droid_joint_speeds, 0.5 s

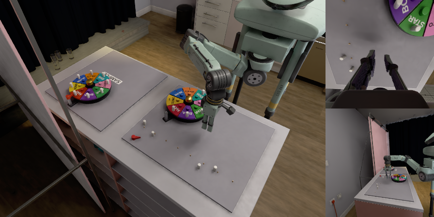R joints 67 113 -73 113 118 -96 137, 631 -30 114, -1 0 -100, -100 -8 1, 25. Torso joints 600. Base. Camera 1236 188 855, -55 -42 -72, -60 80 -1

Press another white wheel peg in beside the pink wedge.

[-0.69, 0.00, -0.35, -0.56, -0.14, 0.07, 0.04, 0.80, 0.000, 0.000, 0.000, 0.000]
